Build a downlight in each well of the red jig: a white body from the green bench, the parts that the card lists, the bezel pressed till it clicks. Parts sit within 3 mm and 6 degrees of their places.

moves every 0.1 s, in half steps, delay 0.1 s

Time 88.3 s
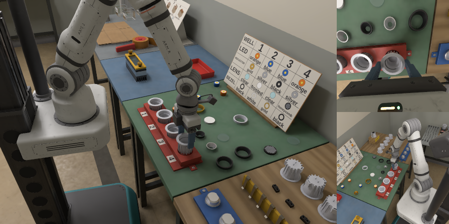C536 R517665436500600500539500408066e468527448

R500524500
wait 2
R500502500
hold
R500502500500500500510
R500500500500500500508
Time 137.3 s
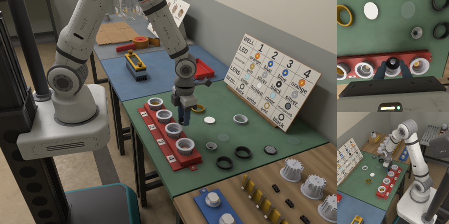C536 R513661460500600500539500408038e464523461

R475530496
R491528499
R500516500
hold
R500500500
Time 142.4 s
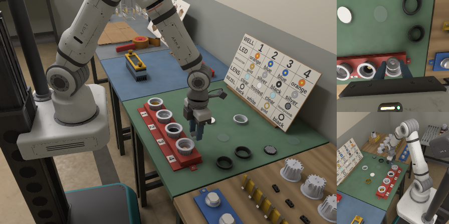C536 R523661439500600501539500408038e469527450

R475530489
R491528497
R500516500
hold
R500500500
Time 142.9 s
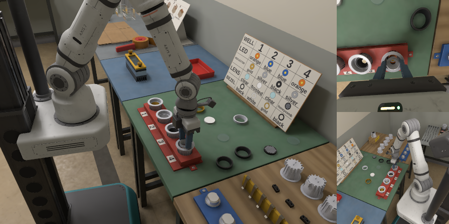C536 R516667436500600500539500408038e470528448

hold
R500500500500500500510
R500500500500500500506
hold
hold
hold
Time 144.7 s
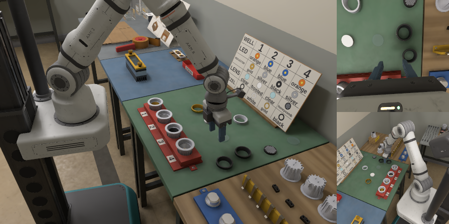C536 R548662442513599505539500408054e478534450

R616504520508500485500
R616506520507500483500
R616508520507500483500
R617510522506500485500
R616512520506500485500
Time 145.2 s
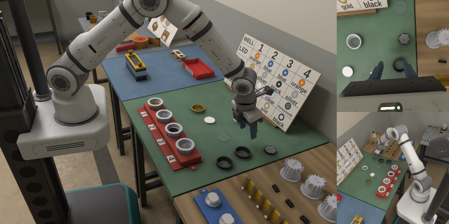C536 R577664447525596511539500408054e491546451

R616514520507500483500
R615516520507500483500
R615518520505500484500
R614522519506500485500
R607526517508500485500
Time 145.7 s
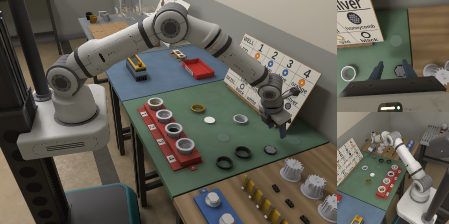C536 R607668453537592516540500408054e504564452

R594532515508500485500
R567532511504500486500
R539528508503500491500
R516514503
hold
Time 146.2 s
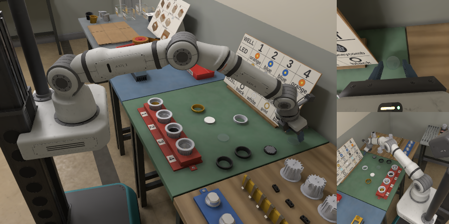C536 R624675456545587520540500408054e513586452

hold
R499500498499500498500
hold
R500500500
hold
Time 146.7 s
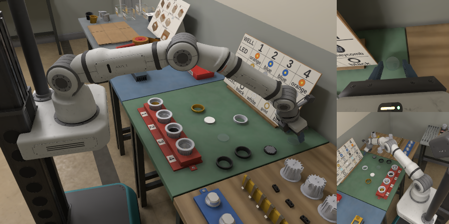C536 R625676456546587520540500408054e513587452

hold
R498512501
R498526501
R498532501
R498526501500500500487
R498516501
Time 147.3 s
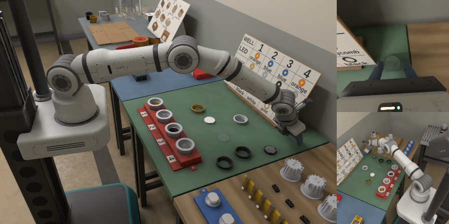C536 R624680456546587520540500408054e513589452

R500508500
hold
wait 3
R498486501500502500500
R492474503500504500500
R472462510500510500500
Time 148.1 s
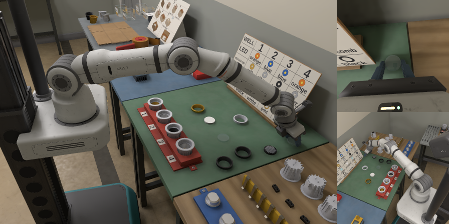C536 R624681456546587520539500408045e514590452

R445462519500518500500
R421462529500524500500
R404468534500524500500
R397474539501524502500
R395478538501524502500
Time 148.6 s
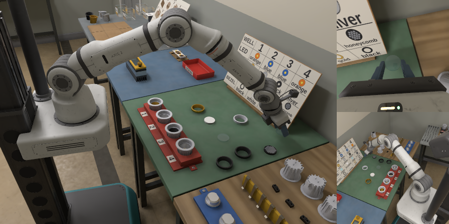C536 R610672461549586512525500403045e506566458

R395480538501524502500
R398484536501522502500
R421488529501518502500
R445492519498512501500
R460496513498510501500
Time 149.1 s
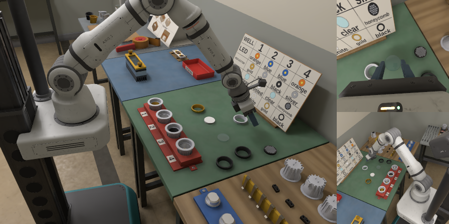C536 R585667470550586503505500400045e493547465

R463496515500510500500
R462494513500510500500
R460494512500510500500
R456494515500510500500
R455494517500512500500
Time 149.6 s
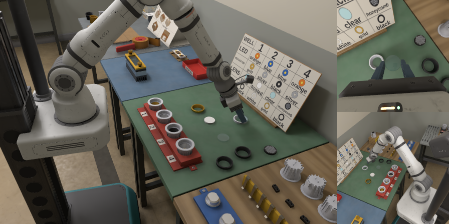C536 R575666474550587499498500400045e488542469

R455494517499512498500
R453496518499510498500
R438492523499514498500
R413490531500520500500
R396488537502524499500
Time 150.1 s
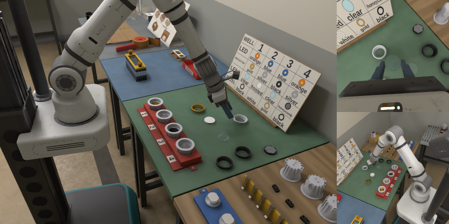C536 R562664478549587494488500401045e481536473

R391492539502526499500
R391494539500526500500
R391494539501524502500
R389494540501524502500
R391496539501524502500
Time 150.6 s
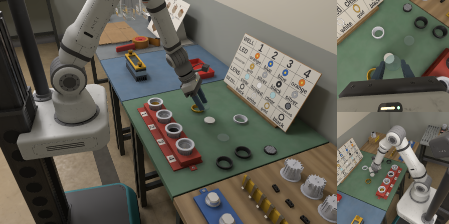C536 R535662488548586483467500406045e467528482

R391498541501524502500
R391500539501524502500
R389502540501526502500
R389504542500526500500
R399510538500524500500
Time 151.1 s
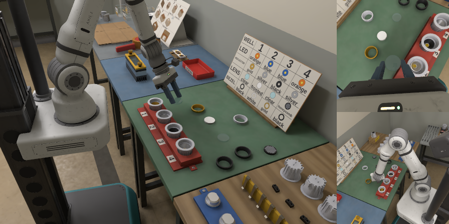C536 R507661498543587474448500415045e454524491

R410516533501524502500
R436522522503518501500
R465526514503512501500
R487520506
hold
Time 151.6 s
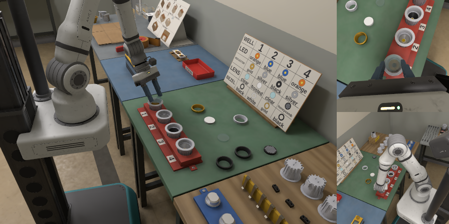C536 R488665504538586467434501425045e448525501

hold
hold
R498500501
R495502504
hold
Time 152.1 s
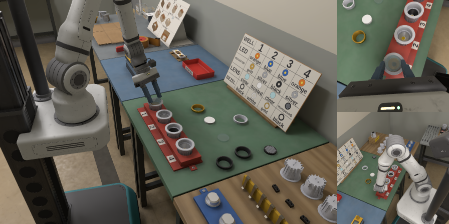C536 R487666505537587467433500426045e448526502

hold
hold
R497498499
R496498499
hold
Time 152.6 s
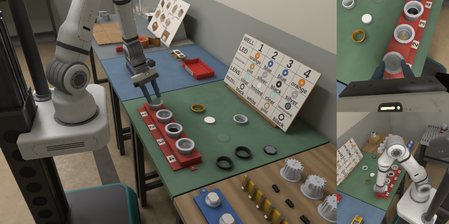C536 R486666505537587467433500426045e448526503

R500500500500500500510
R500500500500500500506
R500498500
hold
R502496499500500500506
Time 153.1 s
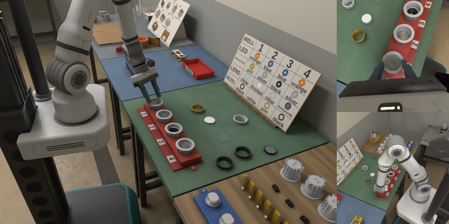C536 R486666505537587467433500425051e448526503

R511488496501498502500
R523478494499492504500
R540478488501480508500
R556484485503470514500
R570492481501466516500
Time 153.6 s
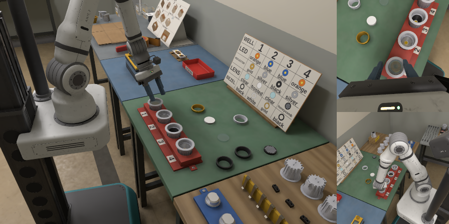C536 R492662504536588471440498420057e448523497

R576496481502464518500
R576500481502464518500
R576502481503464516500
R575506479501462516500
R575508479502462518500
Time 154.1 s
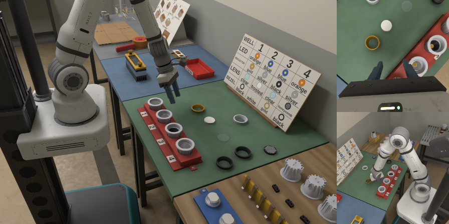C536 R511662499529594484468493405057e456523487

R575510479502462518500
R573514479504462518500
R571516480504462518500
R571520480501462516500
R570524481501462516500
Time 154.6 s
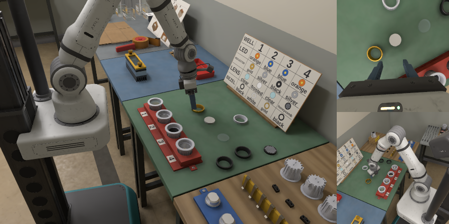C536 R530665494517598494501494400057e470529481

R566528482502464518500
R557530483504464518500
R546534487503464516500
R529532492502470512500
R515528495501478510500
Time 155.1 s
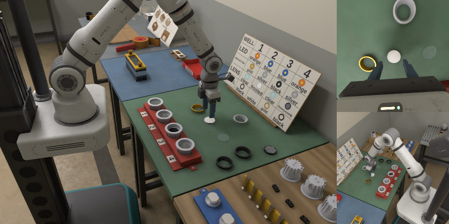C536 R545673490503600500532499405057e485540477

R504516499
hold
hold
R500500500
hold
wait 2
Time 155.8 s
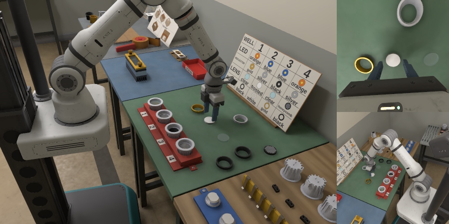C536 R546676489500600500539500408057e489544477

R499512498
R501524497
R501528497
R500522500500498500484
R500514500
hold
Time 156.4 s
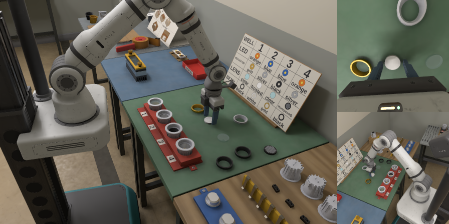C536 R546681489500600500539500408055e492547477

R500502500
hold
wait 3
R493486498
R480470498
R456452494
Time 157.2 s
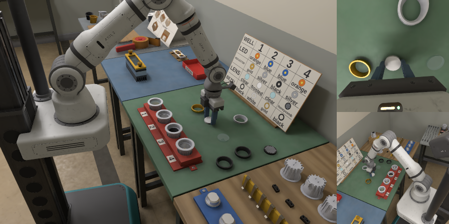C536 R546681489500600500540500408045e491547477

R433444489
R413444485
R402450485
R396458485
R396464485
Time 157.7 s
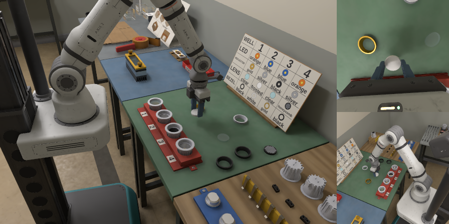C536 R528669486501600500540500408045e477533475

R393472483
R394482485
R409498486
R431514489
R459524493
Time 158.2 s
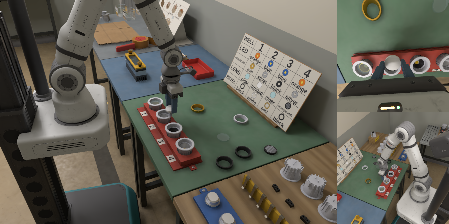C536 R502663482501600500540500408045e459522472

R482526498
hold
R500506500
hold
hold
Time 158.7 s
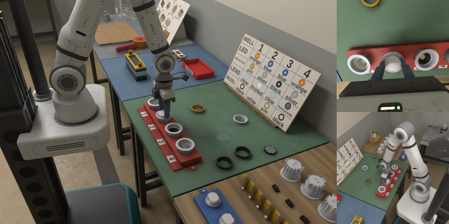C536 R497667481500600500540500408045e461523473

R502500499500500500510
R502498499500500500506
R500498500
R502496499500500500503
R511488496
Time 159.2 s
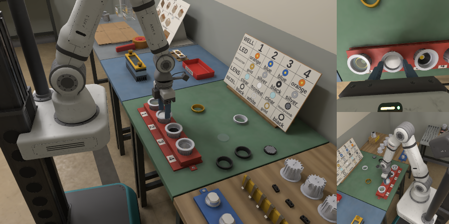C536 R497667481500600500540500408055e461523472

R530478490
R560478478
R587488469
R605498462
R611506460
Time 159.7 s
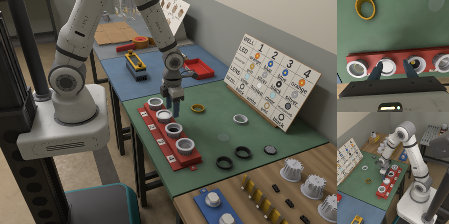C536 R511663477500600500540501408057e466525469

R611512458
R609518459
R609522459
R607526462
R602534464
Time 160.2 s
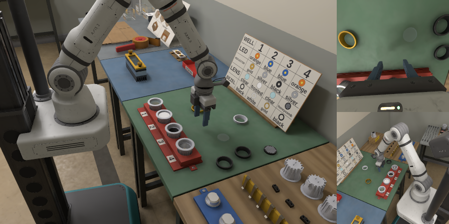C536 R536667467499600501540501408057e479534465

R590538467
R564538476
R536532488
R513518496
hold
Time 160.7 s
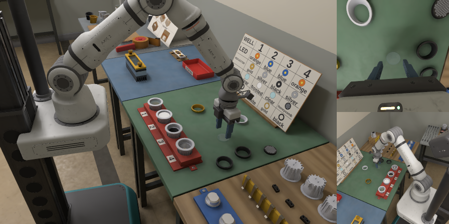C536 R555676461499600501540501408057e493547461

hold
hold
hold
R501512502
R501524502
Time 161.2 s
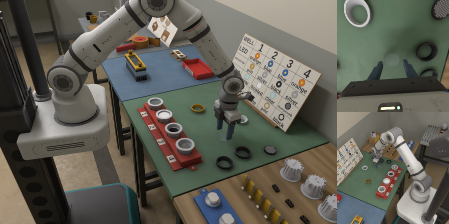C536 R556677460500600500540500408057e494548461

R501530502
R500524500500500500484
R500514500
hold
hold
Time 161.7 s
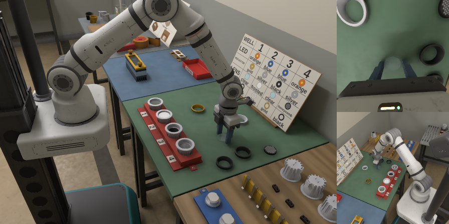C536 R556682461500600500540500408047e496551461

hold
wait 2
R491486499
R480468498
R455450498
R432444498
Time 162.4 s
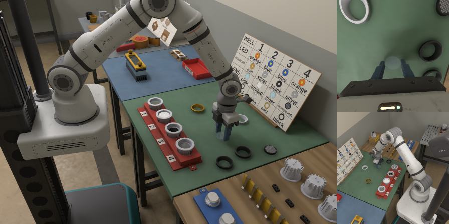C536 R554678460500600500540500408045e494549461

R413446498
R402450497
R396458497
R393464496
R391474497
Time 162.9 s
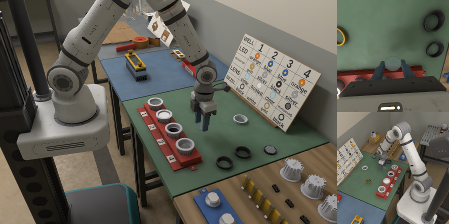C536 R530666460501600500540500408045e477532461

R393482496
R408498497
R429512496
R460524499
R483526499
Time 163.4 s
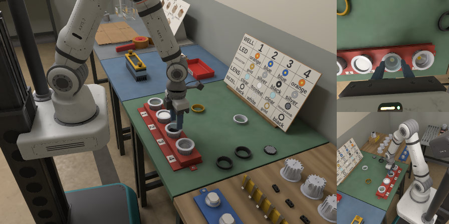C536 R507664459500600500540500408045e463523460

R496516501
R500506500
hold
hold
R500498500500500500510
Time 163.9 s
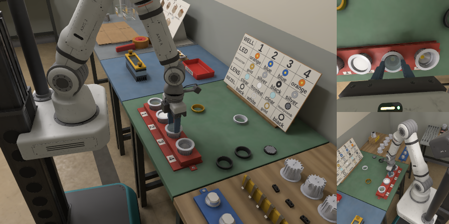C536 R506667459500600500540500408045e466525460

R500498500500500500506
R500498500
R502498499500500500506
R512488498
R526478495
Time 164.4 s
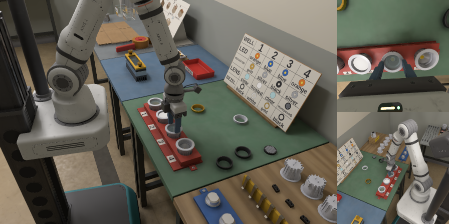C536 R507667459500600500540500408056e465524460

R556474490
R583480485
R602488483
R607494481
R609498480
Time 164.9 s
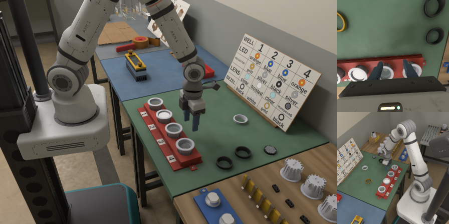C536 R525662456500600500540501408057e469527459

R611504479
R612508481
R611508479
R609510480
R609512480
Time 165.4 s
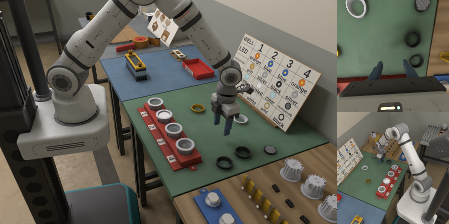C536 R553664451499600500540501408057e485539456

R609516480
R609518480
R607522481
R606526483
R600532483
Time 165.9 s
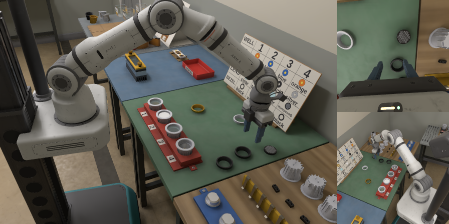C536 R581668446499600501540501408057e501558453

R588534485
R561534488
R534528495
R514516497
hold
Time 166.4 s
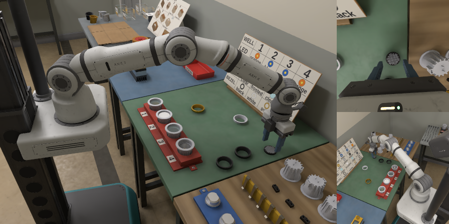C536 R597676443499600501540501408057e511582452

hold
hold
hold
R502512499
R502524499
R502530499
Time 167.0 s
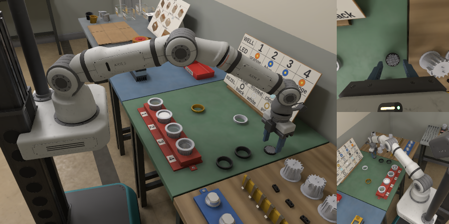C536 R598677443500600500540500408057e512583452

R500522500500502500484
R498514501
hold
R500502500
hold
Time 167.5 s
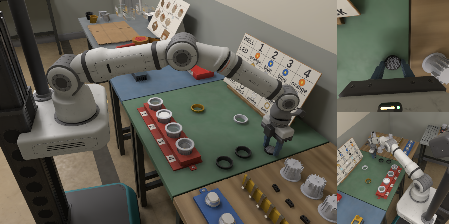C536 R598682443500600501539501408045e513586451

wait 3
R489486499
R474470498
R444454496
R417452492
R398454490
